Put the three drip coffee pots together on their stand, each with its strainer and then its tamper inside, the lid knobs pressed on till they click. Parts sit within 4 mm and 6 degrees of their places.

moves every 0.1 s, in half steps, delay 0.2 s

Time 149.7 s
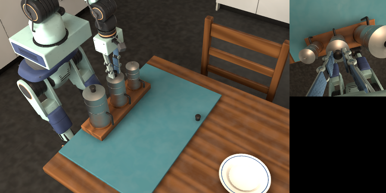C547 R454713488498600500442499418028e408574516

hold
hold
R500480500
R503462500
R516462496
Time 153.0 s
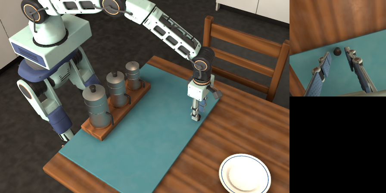C547 R536754464499600500442499419036e467639493

hold
hold
R500498500500500500474
hold
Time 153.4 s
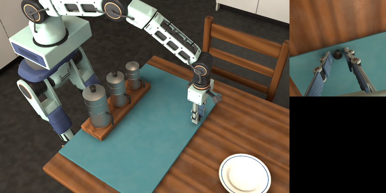C547 R536759464499600500442499419036e468642492

hold
hold
hold
hold
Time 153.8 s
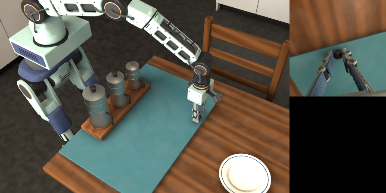C547 R536759464499600500442499419023e468642493

hold
hold
R497484503
R490468507
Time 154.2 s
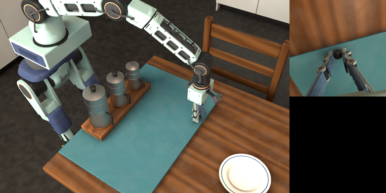C547 R536759464499600500442499419022e468642493

R473452521
R454446533
R439442543
R432442547
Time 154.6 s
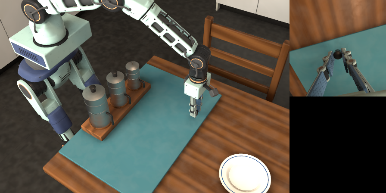C547 R531751467499600500442499419022e466633494

R429442550
R427444552500500503500
R429446550
R429446550
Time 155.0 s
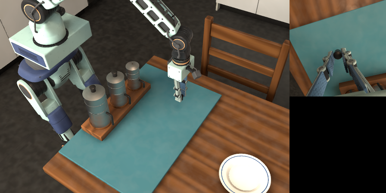C547 R516738477500600499442499419022e456611500

R424448551
R424450551
R426450553
R426450553
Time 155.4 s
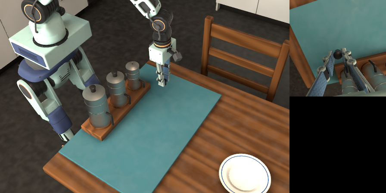C547 R500726489500600499442499419022e444594508

R424454551500498503500
R424458551
R432466547
R444476540
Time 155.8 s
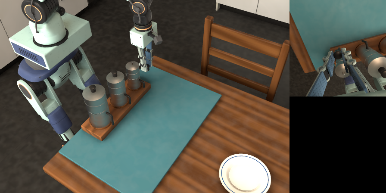C547 R483716500500600499442499418022e428582516

R461492529
R477502517
R491504506
hold
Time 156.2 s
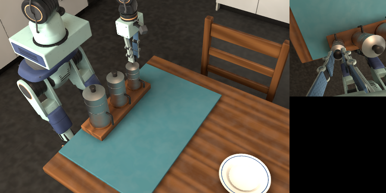C547 R472712508499600499442499418022e416576521

R500502500
hold
R500500500
hold
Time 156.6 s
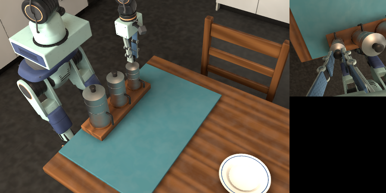C547 R471712508499600499442499418022e416576522

hold
R494508508
R489514514
R491516508
R497518503
R500522500
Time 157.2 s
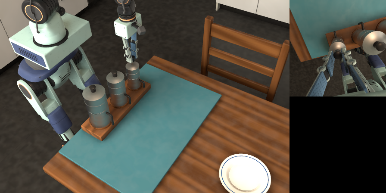C547 R470714510499600499442499418022e416576522

R501522499
R501522499
R500522500
R500522500
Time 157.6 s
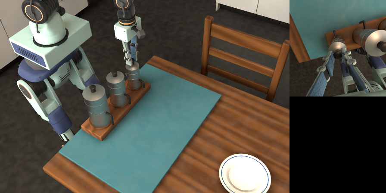C547 R470718510499600499442499418022e420577521

R500520500
R500510500
R500502500
R500496500
